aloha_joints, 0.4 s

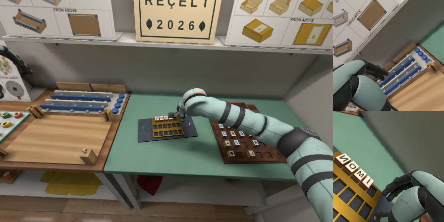R joints 68 48 -52 101 67 -96 93, 612 -143 57, 1 0 -100, 100 -3 1, 30, tips 12 18 105, 20 61 106, 6 60 105. L joints 104 94 -61 113 119 -97 75, 523 304 328, 0 0 -100, -100 0 0, 81, tips 13 10 103, 18 -89 104, 3 -90 105. Torso joints 187. Base. Camera 208 -11 509, 70 -11 -70, -13 -99 3
[1.815, 1.643, -1.069, 1.964, 2.070, -1.687, 1.314, 1.00, 0.013, 0.010, 0.103, 0.018, -0.089, 0.104, 0.003, -0.090, 0.105, 1.180, 0.835, -0.912, 1.767, 1.174, -1.668, 1.621, 0.37, 0.012, 0.018, 0.105, 0.020, 0.061, 0.106, 0.006, 0.060, 0.105, 0.187, 0.000, 0.000, 0.000]

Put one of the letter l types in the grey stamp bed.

[1.815, 1.642, -1.069, 1.963, 2.069, -1.687, 1.314, 1.00, 0.013, 0.010, 0.103, 0.018, -0.089, 0.104, 0.003, -0.090, 0.105, 0.995, 1.125, -0.831, 2.056, 1.205, -1.613, 1.647, 0.37, 0.012, 0.018, 0.105, 0.020, 0.061, 0.106, 0.006, 0.060, 0.105, 0.187, 0.000, 0.000, 0.000]
